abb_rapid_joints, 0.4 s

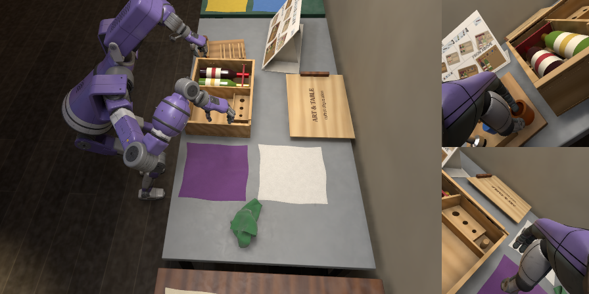R joints 118 75 -53 121 78 -90 42, 489 -300 184, 0 0 -100, 100 0 0, 59, tips 15 9 124, 21 84 125, 4 84 125, -12 85 122. L joints 126 82 -88 142 60 -66 55, 441 223 64, 7 -1 -100, -98 20 -7, 6, tips 15 -32 124, 15 -62 125, 6 -44 74, -10 -40 66. Torso joints 291. Base. Camera 452 -1133 1202, 2 56 -83, 99 -10 -4
T_ROB_R: MoveAbsJ [117.9,74.5,-53.0,120.5,77.6,-90.3,42.2], vmax, fine, tool0;
T_ROB_R: g_MoveTo 59.5;
T_ROB_R: Set_thumb [14.9,9.4,124.4];
T_ROB_R: Set_index [20.8,83.9,125.4];
T_ROB_R: Set_middle [3.9,83.9,125.2];
T_ROB_R: Set_ring [-12.3,84.8,121.5];
T_ROB_L: MoveAbsJ [126.1,82.1,-87.7,142.5,60.0,-66.0,55.3], vmax, fine, tool0;
T_ROB_L: g_MoveTo 5.9;
T_ROB_L: Set_thumb [15.5,-31.8,124.2];
T_ROB_L: Set_index [15.4,-61.8,125.1];
T_ROB_L: Set_middle [6.3,-43.5,74.3];
T_ROB_L: Set_ring [-10.0,-40.4,65.8];
Set_torso [291.1];
Set_base [0.0,0.0,0.0];

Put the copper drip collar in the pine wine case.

T_ROB_R: g_MoveTo 60.0;
T_ROB_R: Set_thumb [15.0,9.1,124.4];
T_ROB_R: Set_index [20.7,83.4,125.4];
T_ROB_R: Set_middle [3.9,83.5,125.4];
T_ROB_R: Set_ring [-12.3,84.2,121.5];
T_ROB_L: MoveAbsJ [123.8,82.2,-88.9,142.5,56.6,-64.4,56.4], vmax, fine, tool0;
T_ROB_L: g_MoveTo 6.1;
T_ROB_L: Set_thumb [15.5,-31.7,124.2];
T_ROB_L: Set_index [15.3,-62.5,125.2];
T_ROB_L: Set_middle [6.2,-43.4,74.1];
T_ROB_L: Set_ring [-10.0,-40.4,65.6];
Set_base [0.1,0.0,0.0];
